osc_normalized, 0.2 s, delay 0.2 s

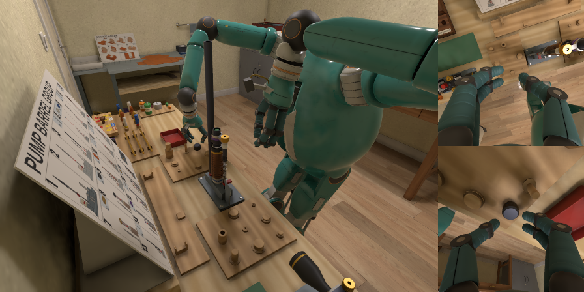R 435 -192 60, -14 -20 -97, 82 -57 0, 38, tips 0 -28 145, 12 27 146, -12 27 146. L 337 286 332, 26 -2 -97, -8 -100 0, 25, tips 0 22 145, 12 -20 147, -12 -20 146. Base. Camera 542 733 617, -19 -82 -54, -97 23 -1

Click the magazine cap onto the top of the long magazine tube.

[0.003, 0.007, -0.062, 0.000, 0.000, 0.000, 0.39, 0.000, 0.000, 0.000, 0.000, 0.000, 0.000, 0.000, 0.000, 0.000, 0.000, 0.000, 0.000, 0.000, 0.000, 0.000, 0.61, 0.000, 0.000, 0.000, 0.000, 0.000, 0.000, 0.000, 0.000, 0.000, 0.000, 0.000, 0.000]
